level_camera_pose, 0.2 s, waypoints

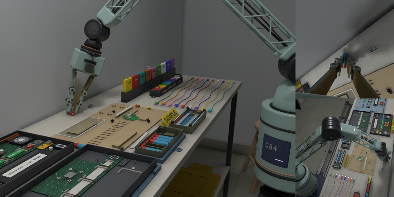R -310 449 1404, -31 94 -13, 86 34 37, 17. Base. Camera 1299, 1 28 96, 100 -2 0
R422612601469594487586534537017 B500500500

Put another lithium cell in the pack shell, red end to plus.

R423611601469594487586534538009
